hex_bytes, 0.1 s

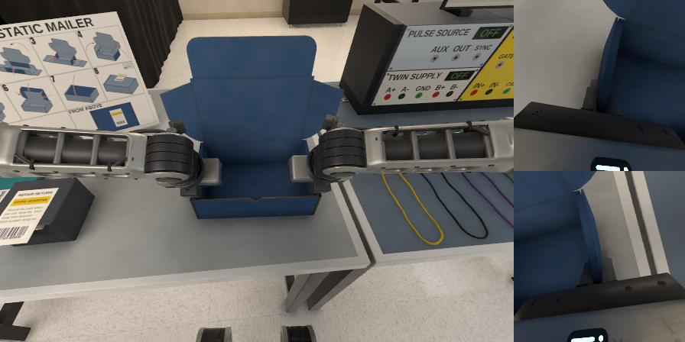R 118 411 327, -2 88 47, 100 1 4, 10. L -128 412 317, -2 88 47, 100 0 4, 10. Base. Head -1 50. Camera 434, 0 76 65, 100 0 0

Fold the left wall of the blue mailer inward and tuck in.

800800800800800800EB18158007D5800800800EAB800800800800800
